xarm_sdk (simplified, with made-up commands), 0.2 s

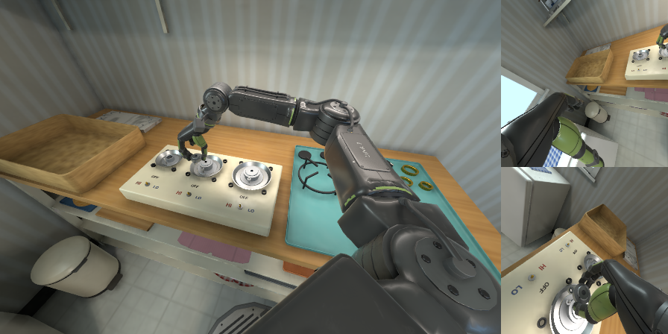R 564 -116 1001, -2 -1 -100, 66 75 -2, 32, tips 15 23 124, 24 70 125, 6 70 125, -10 43 56, -22 42 51. L 304 388 1289, 0 0 -100, -100 0 0, 96, tips 15 12 123, 21 -106 124, 4 -106 125, -13 -107 122, -28 -104 102. Base. Head -32 43. Camera 92 -43 1363, 62 -38 -68, -52 -85 0
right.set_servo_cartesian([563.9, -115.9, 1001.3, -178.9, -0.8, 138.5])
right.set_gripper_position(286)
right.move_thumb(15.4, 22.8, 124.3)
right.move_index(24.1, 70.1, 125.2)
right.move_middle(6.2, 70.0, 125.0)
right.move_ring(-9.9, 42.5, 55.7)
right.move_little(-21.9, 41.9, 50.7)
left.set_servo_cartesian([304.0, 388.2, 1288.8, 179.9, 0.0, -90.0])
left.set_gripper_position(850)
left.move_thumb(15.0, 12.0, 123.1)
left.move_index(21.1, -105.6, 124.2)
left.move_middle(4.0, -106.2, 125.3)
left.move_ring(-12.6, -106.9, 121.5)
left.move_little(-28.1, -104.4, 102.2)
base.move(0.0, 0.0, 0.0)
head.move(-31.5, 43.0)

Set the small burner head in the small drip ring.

right.set_servo_cartesian([619.5, -82.6, 995.0, -179.0, 0.1, 129.0])
right.set_gripper_position(156)
right.move_thumb(16.4, 43.3, 118.4)
right.move_index(22.5, 58.8, 122.4)
right.move_middle(6.0, 59.5, 121.5)
right.move_ring(-10.1, 42.8, 55.7)
right.move_little(-21.2, 41.1, 51.1)
left.set_servo_cartesian([304.4, 388.6, 1288.5, 180.0, 0.0, -90.0])
